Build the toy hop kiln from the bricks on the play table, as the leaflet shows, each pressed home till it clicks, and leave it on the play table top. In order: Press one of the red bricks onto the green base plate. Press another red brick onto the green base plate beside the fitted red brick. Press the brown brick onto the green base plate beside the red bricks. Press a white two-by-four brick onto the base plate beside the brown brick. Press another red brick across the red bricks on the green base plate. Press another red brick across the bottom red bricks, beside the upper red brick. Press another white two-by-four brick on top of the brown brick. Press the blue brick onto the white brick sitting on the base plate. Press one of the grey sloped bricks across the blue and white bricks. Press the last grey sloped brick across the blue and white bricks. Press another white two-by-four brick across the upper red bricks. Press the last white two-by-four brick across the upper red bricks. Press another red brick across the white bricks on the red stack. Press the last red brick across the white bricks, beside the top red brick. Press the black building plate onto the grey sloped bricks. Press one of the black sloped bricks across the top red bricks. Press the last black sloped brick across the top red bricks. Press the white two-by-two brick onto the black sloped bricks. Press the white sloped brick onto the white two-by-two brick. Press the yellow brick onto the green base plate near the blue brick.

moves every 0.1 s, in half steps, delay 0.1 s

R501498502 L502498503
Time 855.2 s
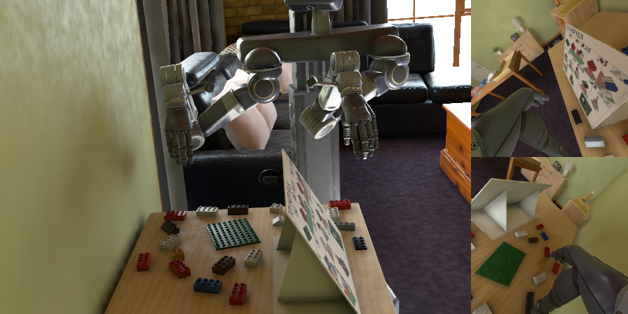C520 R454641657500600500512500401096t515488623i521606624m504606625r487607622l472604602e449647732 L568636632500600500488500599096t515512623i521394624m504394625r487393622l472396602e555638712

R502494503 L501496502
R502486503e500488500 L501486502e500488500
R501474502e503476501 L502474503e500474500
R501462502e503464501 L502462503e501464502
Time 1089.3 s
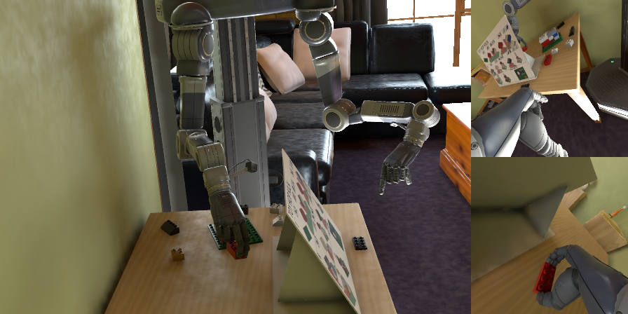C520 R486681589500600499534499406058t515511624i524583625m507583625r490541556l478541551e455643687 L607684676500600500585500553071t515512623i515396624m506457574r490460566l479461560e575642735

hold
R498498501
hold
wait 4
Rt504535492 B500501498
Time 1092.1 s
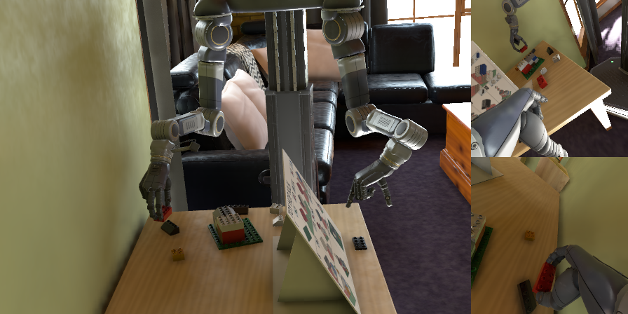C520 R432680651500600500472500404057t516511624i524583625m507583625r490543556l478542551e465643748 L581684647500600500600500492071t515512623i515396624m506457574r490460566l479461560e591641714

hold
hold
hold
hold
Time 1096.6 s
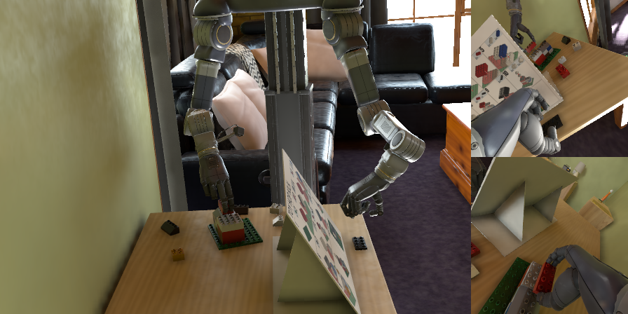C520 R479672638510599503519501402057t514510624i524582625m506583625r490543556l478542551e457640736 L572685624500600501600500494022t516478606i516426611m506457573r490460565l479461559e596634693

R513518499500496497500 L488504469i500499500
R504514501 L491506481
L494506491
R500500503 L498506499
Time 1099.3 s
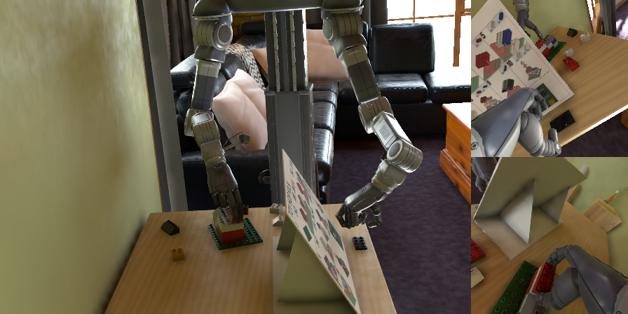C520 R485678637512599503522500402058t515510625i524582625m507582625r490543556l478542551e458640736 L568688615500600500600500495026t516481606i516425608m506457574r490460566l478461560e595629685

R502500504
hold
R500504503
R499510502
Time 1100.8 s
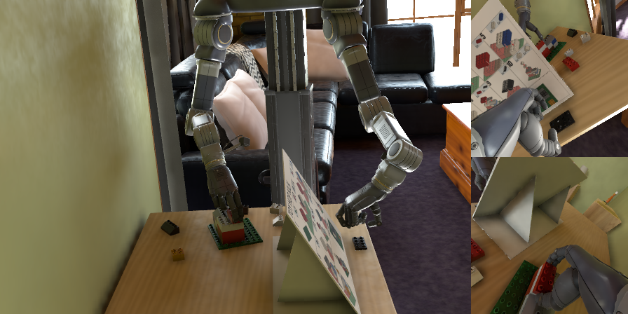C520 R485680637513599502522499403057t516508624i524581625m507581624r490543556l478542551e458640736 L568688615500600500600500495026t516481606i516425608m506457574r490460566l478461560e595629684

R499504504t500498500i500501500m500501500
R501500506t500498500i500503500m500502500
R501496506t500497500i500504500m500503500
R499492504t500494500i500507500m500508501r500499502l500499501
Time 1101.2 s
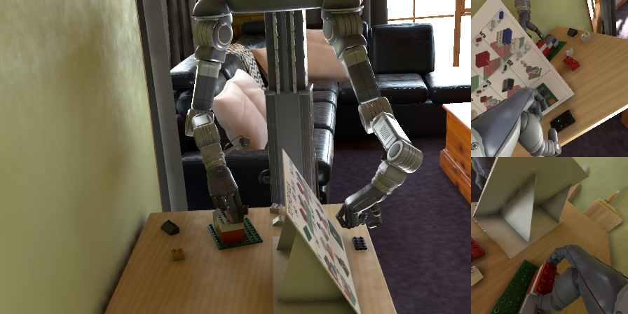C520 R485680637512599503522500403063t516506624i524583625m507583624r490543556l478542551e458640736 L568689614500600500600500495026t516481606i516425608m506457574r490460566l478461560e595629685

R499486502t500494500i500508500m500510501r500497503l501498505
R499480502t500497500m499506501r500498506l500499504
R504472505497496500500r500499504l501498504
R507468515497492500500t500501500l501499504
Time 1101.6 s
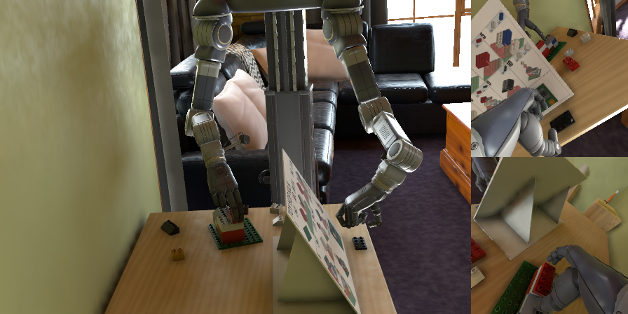C520 R485678637512599503522500402077t516500624i524592625m507593625r490540559l478540554e458640736 L568688615500600500600500495026t516481606i516425608m506457574r490460566l478461560e595629685

R520478534496480502500r500500502l501499504
R535492554493464503500r500500502l500500503
R549498569489452505500r500500502
R560500572487444505500r500500502
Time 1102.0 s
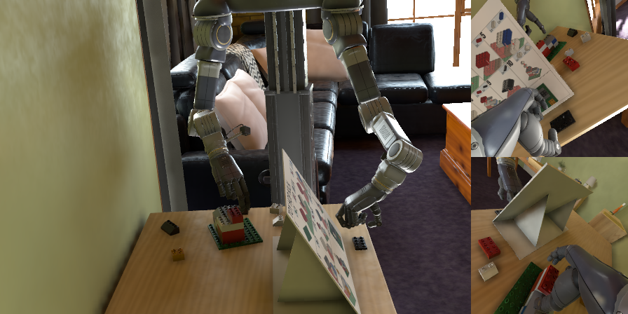C520 R489673644511599501537497407077t515500624i524592625m506593625r490540563l479539559e461642741 L568688615500600500600500495026t516481606i516425608m506457574r490460566l478461560e595629685

R568500560488438506500r500500502
R569502544490438507500r500500502
R574510523489438509500e464494467
R580522505490438510500
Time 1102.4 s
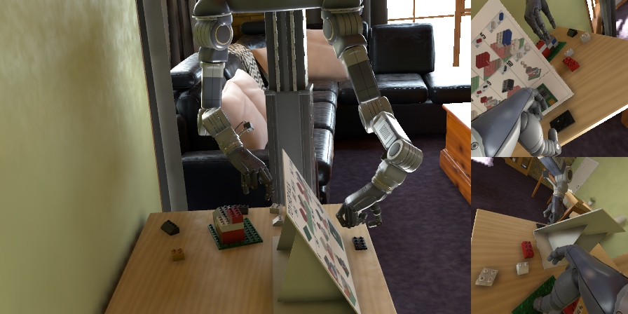C520 R504673656506600495574492434077t515500624i524592625m506593625r490540566l479539560e467643747 L568688615500600500600500495026t516481606i516425608m506457574r490460566l478461560e595629685

R582540487491438509500
R586552472491440509500
R577554467493448510500
R565548467494460508500
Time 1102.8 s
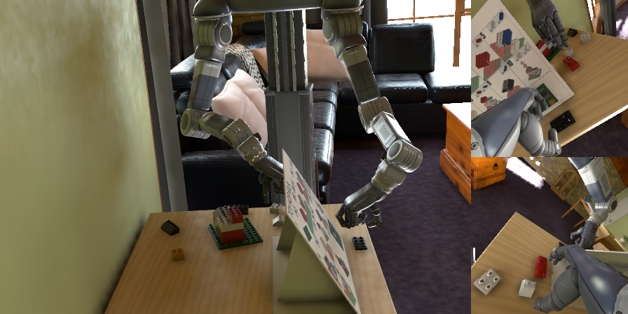C520 R522682654502600491597496476077t515501624i524592625m506593625r490540566l479539560e456638728 L568688615501600500600499495026t516481606i516425608m506457574r490460566l478461560e595629685

R541530477495476504500
R520514489497488500500
R505504496498496499500
hold
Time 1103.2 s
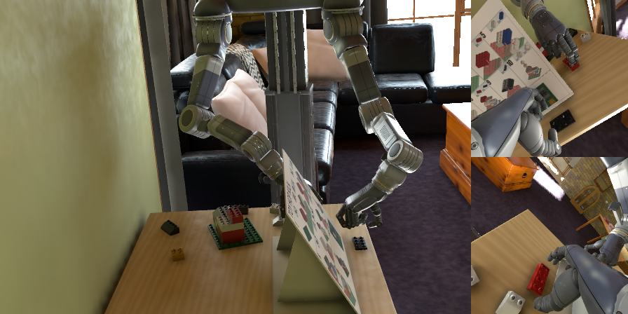C520 R532689649499599488600500497077t515501624i524592625m506593625r490540566l479539560e459632713 L569689614500600500600500495026t516481606i516425608m506457574r490460566l478461560e595630685

hold
hold
hold
R500504503
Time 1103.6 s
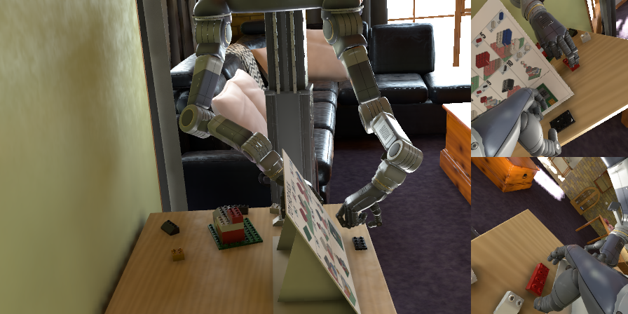C520 R532689648500599488600500497077t515501624i524592625m506593625r490540566l479539560e459632712 L568688615500600500600500495026t516481606i516425608m506457574r490460566l478461560e595630685

R499510504
R498518506
R498526506t500505500i500496500m500496500
R498522503i500495500m500495500
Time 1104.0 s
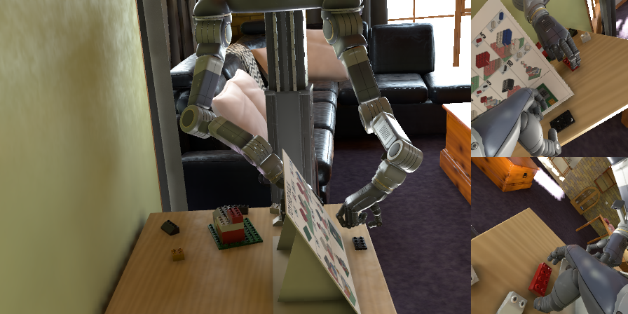C520 R532693649500599488600500497077t515501624i524592625m506592625r490540566l479539560e459632713 L568688615500600500600500495026t516481606i516425608m506457574r490460566l478461560e595630685

R499512502t499505500i500495500m500495500
Rt499505500i500495500m500495500
Rt500505500i500495500m500495500
Rt500505500i500495500m500495500
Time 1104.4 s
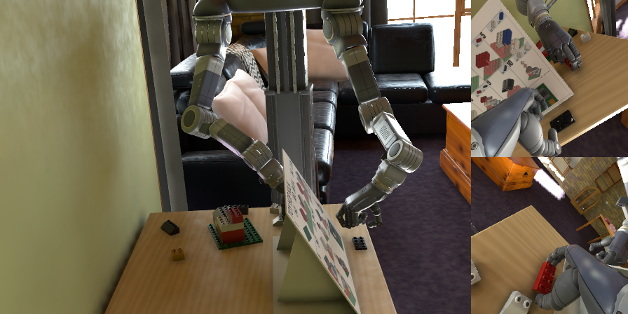C520 R532695649500599488600500497063t515507624i524585625m506586625r490540566l479539560e460633713 L568688615500600500600500495026t516481606i516425608m506457574r490460566l478461560e595630685

Rt500499500i500499500m500495500
Rt501512500i500495500m500495499r500500499l500500499
Rt502527497i499489499m500490498r500500497l501500497
Rt502538493i499483498m500485497
Rt502535493m500484496r500500497l501501497
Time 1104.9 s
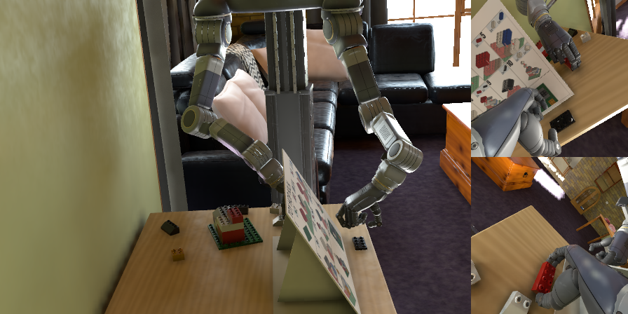C520 R532695649500599488600500497059t515509625i524583625m506583625r490540565l479539558e460633713 L568688615500600500600500495026t516481606i516425608m506457574r490460566l478461560e595630685

R499494502t502536492i498481497m499482496r500500497
R498484503500502500500r500500497l500500498
R488462506500506500500r500500497l500500498
R475440514500514500500
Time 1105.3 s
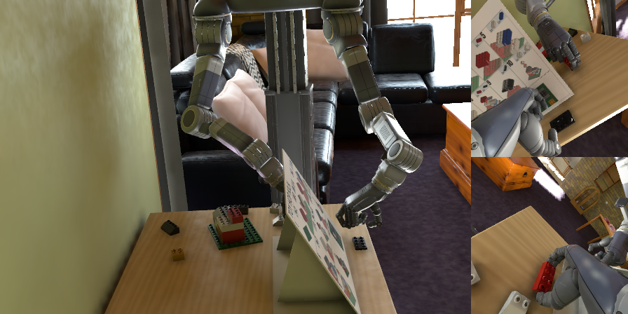C520 R532694649500599488600500497058t515511625i524583625m506583625r490540561l479540555e460633714 L568688615500600500600500495026t516481606i516425608m506457574r490460566l478461560e595630685

R451422524501528498500r500501497l500501498
R427414534503540500500
R410420534503552500500
R404434528503558500500r499501499l500501499e516526592
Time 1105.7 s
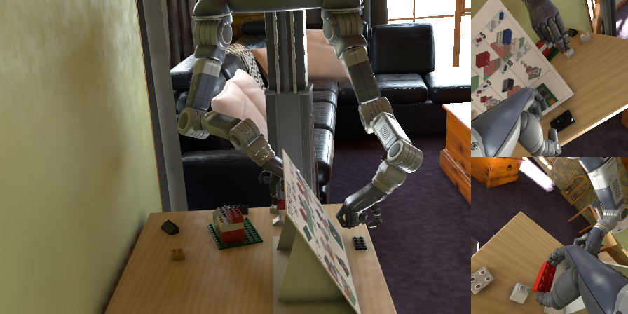C520 R522678653498599489597499477058t515511625i523583625m506583625r490541558l479540553e455637727 L568688615500600500600500495026t516481606i516425608m506457574r490460566l478461560e595630685

R405456514504560501500
R407478496503560502500
R412494475500560503500r500501499l500501499
R418500457500558503500
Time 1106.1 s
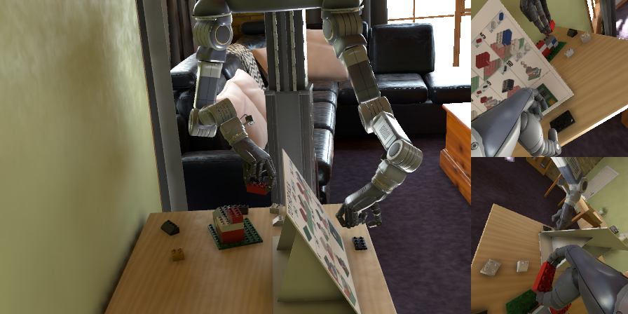C520 R501667656494600492577499437057t515511625i523583625m506583625r490542557l478541552e462642744 L568688615500600500600500495026t516481606i516425608m506457574r490460566l478461560e595629685

R426502445500556503500
R433500438499552502500
R447500440498544503500
R461502451498534503500
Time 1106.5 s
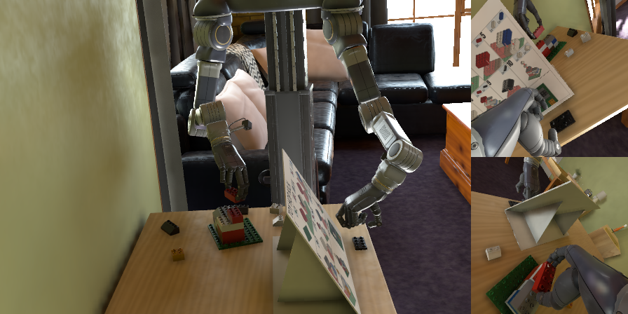C520 R484668644490599496544500410057t515511625i523583625m506583625r490542556l478542551e459641740 L568688614500600500600500495026t516481606i516425608m506457574r490460566l478461560e595629685

R474512467499524502500
R482520480499514502500
R491520491497506500500
R497516498
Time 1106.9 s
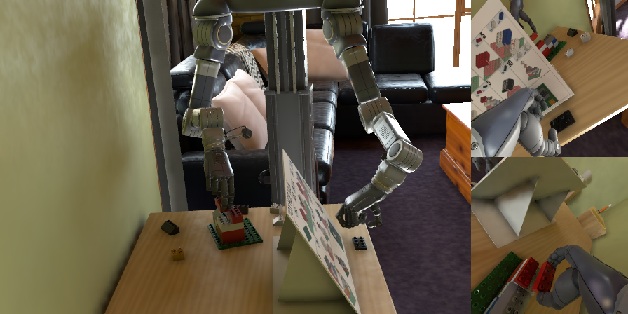C520 R477670636488599497525500403057t515511625i523583625m506583625r490542556l478542551e456639735 L568688615500600500600500495026t516481606i516425608m506457574r490460566l478461560e595630685

R499508502500502500500
R500502503
hold
hold
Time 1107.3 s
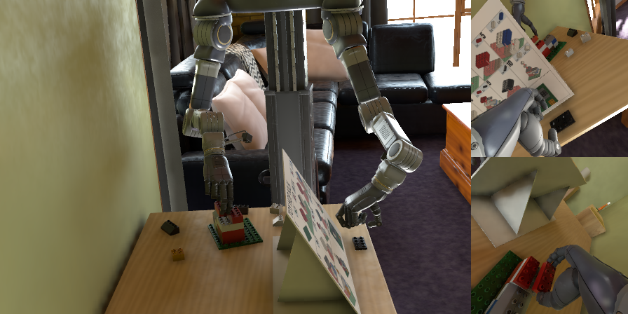C520 R477672635488599497524500403057t515511625i523583625m506583625r490542556l478542551e457640735 L568688615500600500600500495026t516481606i516425608m506457574r490460566l478461560e595630685

hold
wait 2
R500508500
R502516501
R503518502
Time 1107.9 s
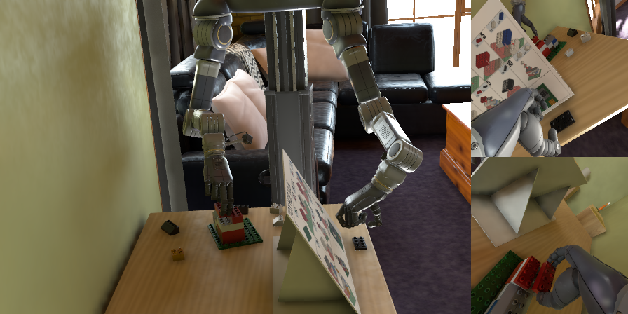C520 R477674635488599497524500403057t515511625i523583625m506583625r490542556l478542551e457640735 L568688615500600500600500495026t516481606i516425608m506457574r490460566l478461560e595629685

R503518502t501535492i499481498m500482496
R500514503
R500510503
R500506503
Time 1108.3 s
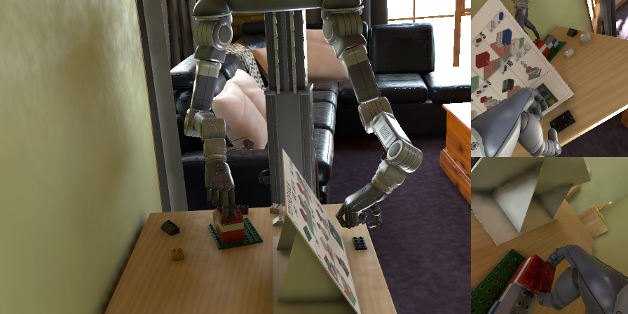C520 R477677635488599497524500403058t514510625i524583626m506583625r490542556l478542551e458640736 L568688615500600500600500495026t516481606i516425608m506457574r490460566l478461560e595629685

R500504503
R499502502
hold
R498500503
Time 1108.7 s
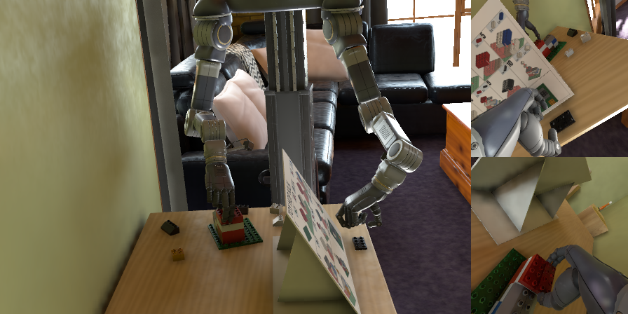C520 R478678635488599497524500403057t513510624i524583626m506583625r490542556l478542551e458640736 L568688615500600500600500495026t516481606i516425608m506457574r490460566l478461560e595629685

R499500504
R500500503t504535492
hold
R500504503
R500510503
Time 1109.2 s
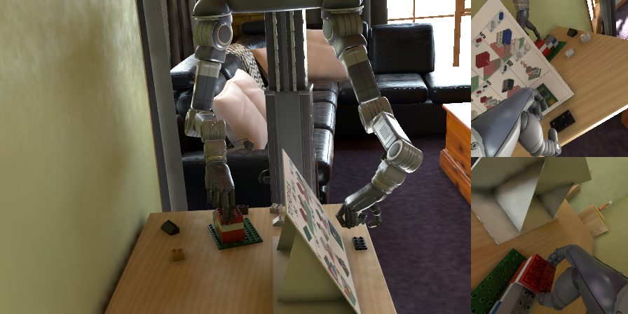C520 R478678635488599497524500403057t513511624i524583626m506583625r490542556l478542551e458640736 L568688615500600500600500495026t516481606i516425608m506457574r490460566l478461560e595629685

R500518503
R499526502
R499530502
R499532502
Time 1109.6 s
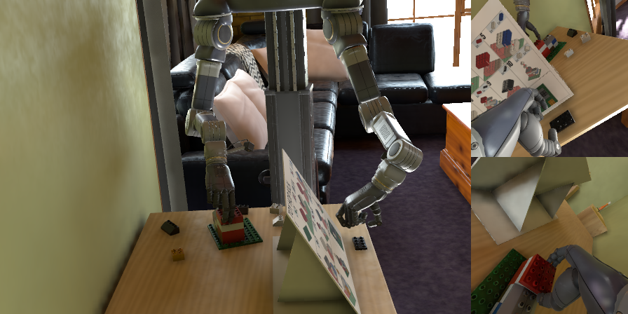C520 R478679635488599496524499403058t514510624i523582626m506582625r490542556l478542551e458640737 L568688615500600500600500495026t516481606i516425608m506457574r490460566l478461560e595629685

R499530504
hold
hold
hold
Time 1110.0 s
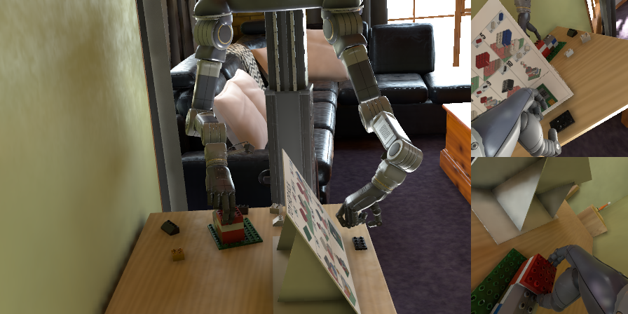C520 R478680635488599496524499403057t514508624i523581625m506581624r490542556l478542551e458640737 L568688615500600500600500495026t516481606i516425608m506457574r490460566l478461560e595629684

hold
R498516506t502520498i500492499m500492499 L499502502500498500500
R498508506t501500500i500499500m500499500 L500508503
R499504504t500498500i500501500m500501500 L502518504
R499500504t500497500i500502500m500502500 L503526507
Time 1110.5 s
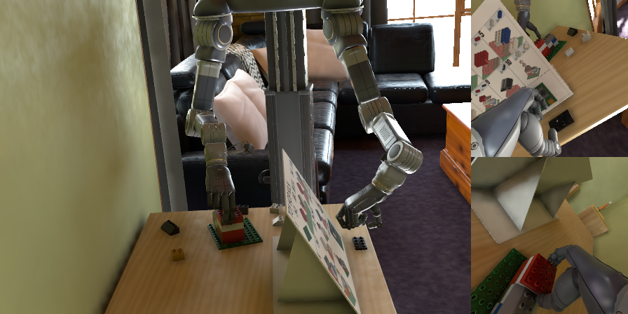C520 R478680635488599497524500403060t514507624i523582625m506582624r490542556l478542551e458640737 L569690615500600500600500495026t516481606i516425608m506457574r490460566l478461560e595630685

R499496504t500497500i500503500m500503500 L501530508
R499492504t500493500i500508500m500508500r500499502l500499501e491496499 L500534507500498500500
R499486504t501494500i500509500m500509501r500497503l501498505 L499534504
R499480502500498500500t501497500i500506500m500506501r500499506l500499503 L499530502
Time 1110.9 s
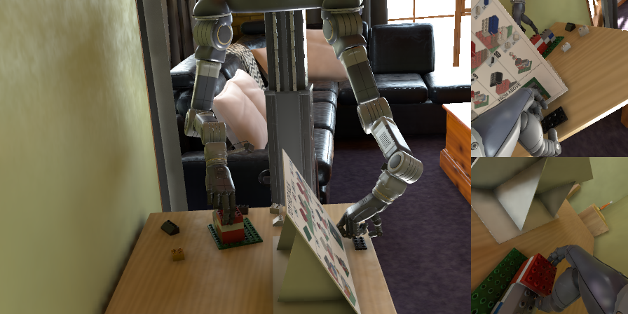C520 R478680635488599497524500403069t514503624i523587625m506587625r490542557l478542551e458640737 L569696616500600500600500496026t516481606i516425608m506457574r490460566l478461560e594630685

R498470506500496500500t501500500i500502500r500499504l501499505 L500520500
R498464516500492500500t501501500 L500508500t501497500i501504500
R496476537503480500500r500500502l501499503 L500502503t501496500i501505500
R495490560507466497500r500500502l500499502 Li500505500
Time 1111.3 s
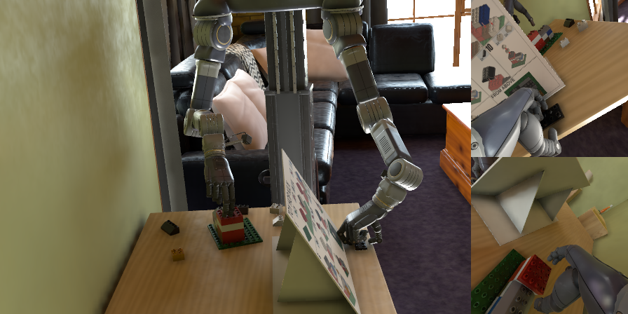C520 R477673638488599497529500404077t515500624i524592625m506593625r490540562l479540557e457640737 L569701615500600500600500496023t516480606i517427608m506457574r490460566l478461560e594629684

R492498580508452496500r500500502 Lt500498500i500505500
R492500595506444495500r500500502l500500501 Lt500498500i500505500
R491500599506440495500r500500502 Lt500497500i500505500
R493500600506438495500 L499498502t500497500i500502500
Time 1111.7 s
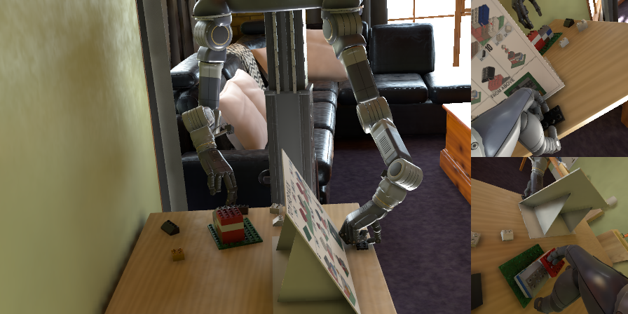C520 R476673656492600497562503422077t515500624i524592625m506593625r490540565l478539559e464643748 L569701616500600500600500496017t517477606i517433608m506457574r490460566l478461560e594629684

R493502600506438495500 Lt500499500i500502499
R492506602506438495500 Lt500496499i501505498m500500498r500499498l501500498
R490520601505440496500 L499494502t500494498i501508497m500500497r500500497
R491534596505442496500 L499484502i501507497m500500497r500500497l501500497
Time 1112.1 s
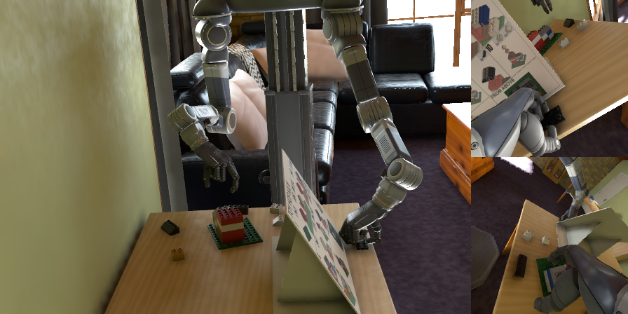C520 R474674677497600497591502458077t515500624i524592625m506593625r490540566l478539559e476643753 L569701616500600500600500496016t517476607i517433608m506457573r490460565l479461559e593629684

R493544579505452496500 L499462504t501492497i502509496m500500497r500500497
R495546560505466496500 L500440507m500500497r500500497l501500498
R496534537504480498500 L491422523m500500497r500500497l500500498
R497518518502490501500 L480414545500498500500
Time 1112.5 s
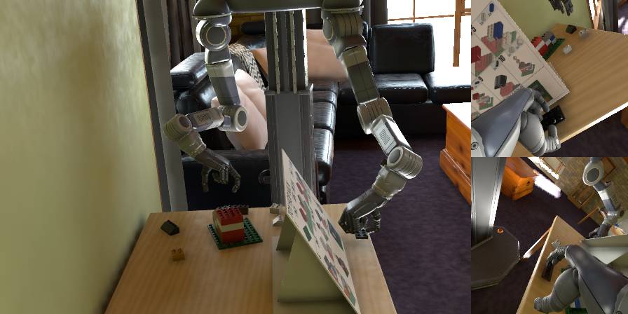C520 R473683692501600499599499489077t515500624i524592625m506593625r490540566l478539559e485643755 L569691617500600500600500496015t517475607i518433608m506457569r490460561l479461556e594631686

R500508507502496501500 L470422574500496500500m500500497r500499497l500500498
L458434598502494501500
L449456611502492501500m500500497r500499498l500499498
R499500502 L442478613500492500500
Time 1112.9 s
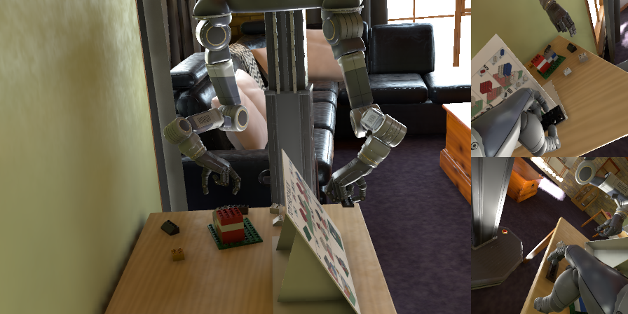C520 R473684693500600500600500491077t515500624i524592625m506593625r490540566l478539559e486643755 L561675634500600499600500500015t518475607i518433608m506457565r490459558l479460553e591638702

L435492606500492500500m500499498r499499499l500499498
L430498595503492500500
L425500582503492500500
L423500568502492501500m500499500r500499499l500499499
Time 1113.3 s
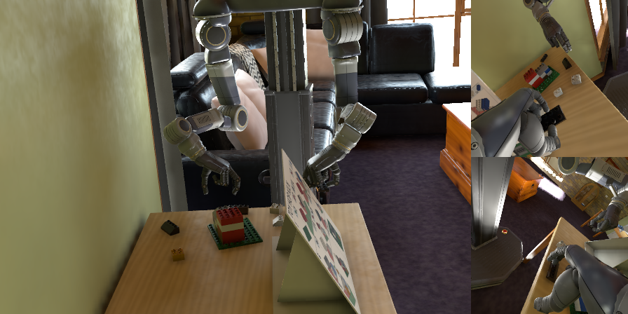C520 R473684693500600500600500491077t515500624i524592625m506593625r490540566l478539559e485643755 L546674656501600500600499507016t518475607i518433608m506456563r490458557l478459551e581643724

L417500552502494501500
L410500537500494500500
L403500520500492500500
L399500505499492502500
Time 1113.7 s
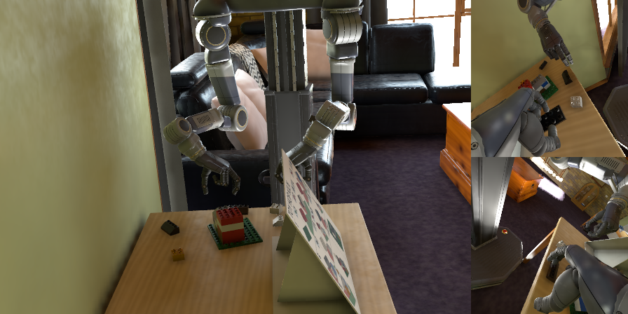C520 R473684693500600500600500491077t515500624i524592625m506593625r490540566l478539559e485643755 L527674666501600500599499512016t518475607i518433608m506455563r490458556l478458551e578643735

L394500491499492502500
L387500479499492502500e524498390
L387500466499492502500e511486366
L391500460500492500500
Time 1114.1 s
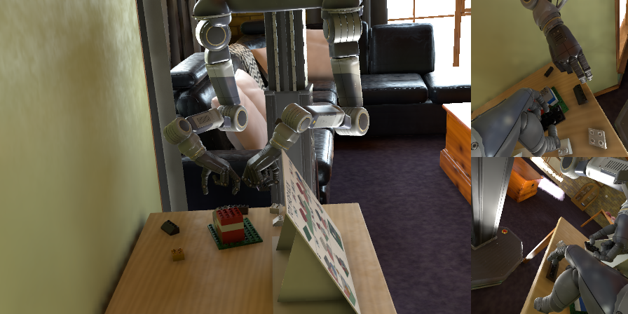C520 R473684693500600500600500491077t515500624i524592625m506593625r490540566l478539559e485643755 L503674663501600500598499518016t518475607i518433608m506455563r490458556l478458551e583643719

L400498461500492503500
L415500464498494503500
L436508472499496502500
L458518480499496502500
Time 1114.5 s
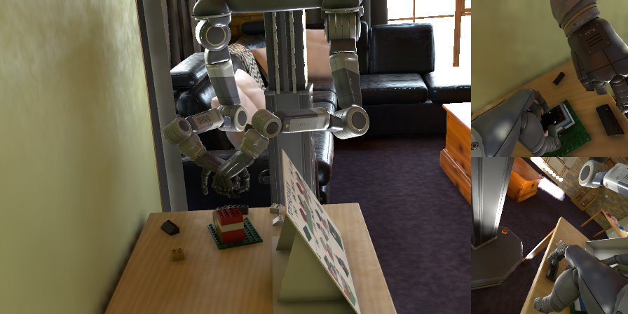C520 R473684693500600500600500491077t515500624i524592625m506593625r490540566l478539559e485643755 L482675655501600500597499522016t518475607i518433608m506455563r490458556l478458551e577637694

L478520487
L490516493
hold
hold
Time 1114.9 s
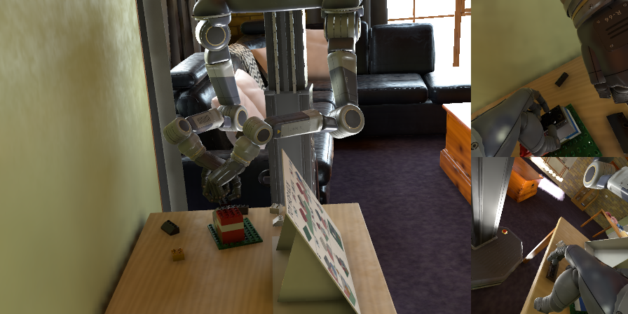C520 R473684693500600500600500491077t515500624i524592625m506593625r490540566l478539559e485643755 L477679653500600500597500524016t518475607i518433608m506455563r490458556l478458551e572634690

hold
hold
hold
L502500501
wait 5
L503498500
hold
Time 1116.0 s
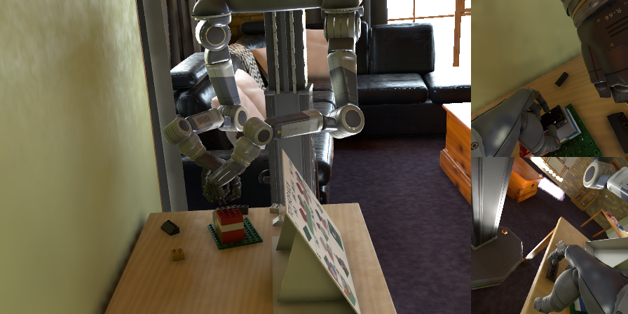C520 R473684693500600500600500491077t515500624i524592625m506593625r490540566l478539559e485643755 L477679653500600500597500524016t518475607i518433608m506455563r490458556l478458551e572634690

hold
hold
L501502498506498495500
L501504496510496490500
L498504496506496495500
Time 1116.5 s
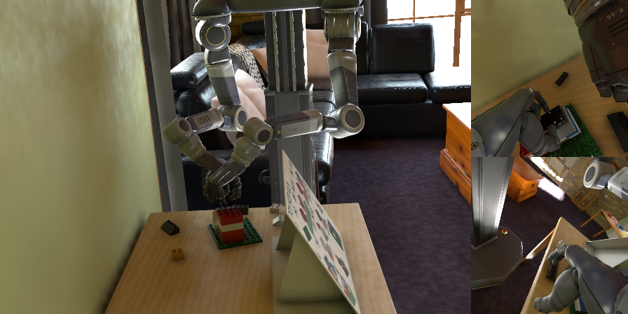C520 R473684693500600500600500491077t515500624i524592625m506593625r490540566l478539559e485643755 L477679652502600502597498524016t518475607i518433608m506455563r490458556l478458551e572634689

L500508500
L502512501500500500500
L503516500
L501514498
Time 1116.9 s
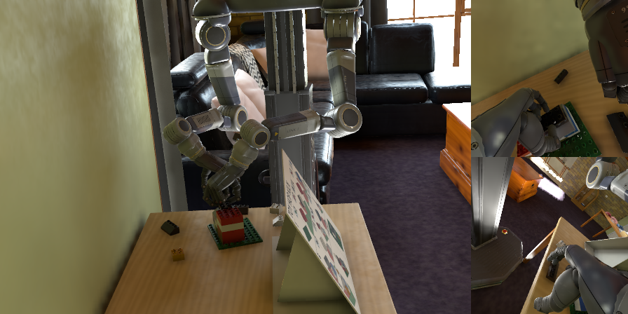C520 R473684693500600500600500491077t515500624i524592625m506593625r490540566l478539559e485643755 L477681652505600505596494526016t518475607i518433608m506455563r490458556l478458551e570633687

L500510500t500492496i501509497r500499500
L502506501
L502504501
hold
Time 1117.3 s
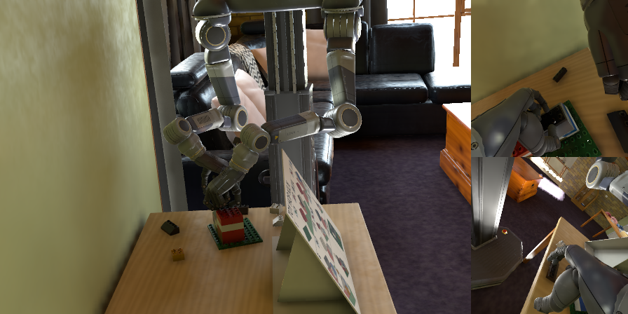C520 R473684693500600500600500491077t515500624i524592625m506593625r490540566l478539559e485643755 L477684651505600505596494526016t518475607i518433608m506455563r490457556l478458551e570633688

L503502500
L503500500
L503500502
hold
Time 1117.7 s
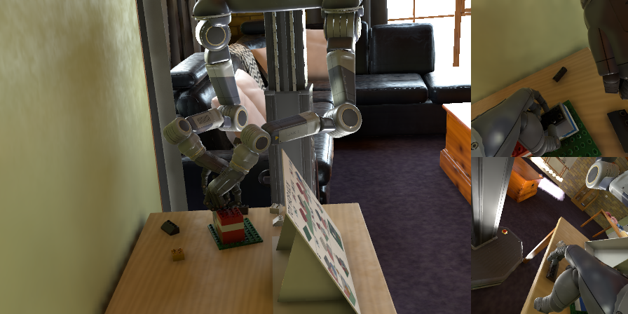C520 R473684693500600500600500491077t515500624i524592625m506593625r490540566l478539559e485643755 L477684651505600505596494526016t518475607i518433609m506455563r490457556l478458550e570633688

hold
L500504503
L500506503
L500508503
L502510501
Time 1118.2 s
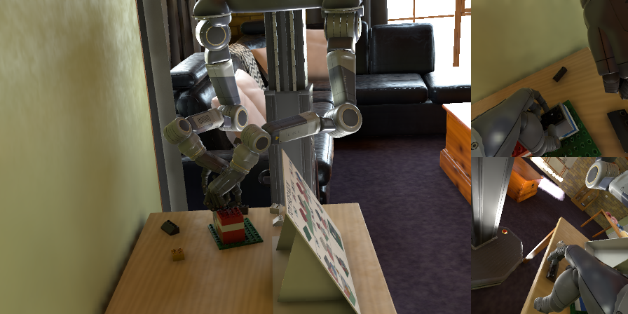C520 R473684693500600500600500491077t515500624i524592625m506593625r490540566l478539559e485643755 L477684651504600505596495526016t518475607i518433608m506455563r490457556l478458550e570633688

L502510501
L500512503
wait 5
L500506503t500496499i501505499
L500502503t500499500i500501500
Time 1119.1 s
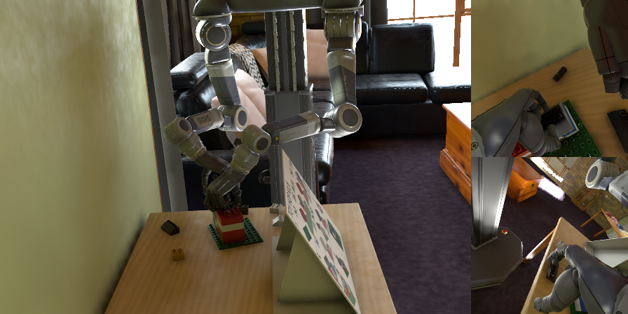C520 R473684693500600500600500491077t515500624i524592625m506593625r490540566l478539559e485643755 L477684651504600505596495526016t518475606i518433608m506455563r490457556l478458550e570633688

L500500503t500502500i500499500
L500498503t500503500i500497500
Lt499505500i499496500
L502496501t499506500i499493499m500501503r500501502l500501501
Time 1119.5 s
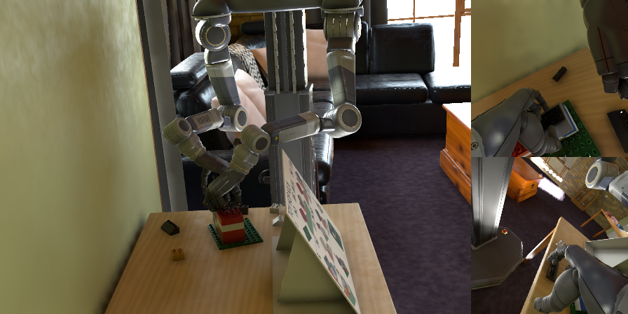C520 R473684693500600500600500491077t515500624i524592625m506593625r490540566l478539559e485643755 L477684651505600505596494526019t518477606i518431609m506455563r490457556l478458550e570633688

L502492501t499504500m500501506r500500504l501502505
L502490501m500502507r500501504l500501504
L502486501m500500506r500503504l501502504
L502484501t500496500i500504500m500500505r500502506l501501505
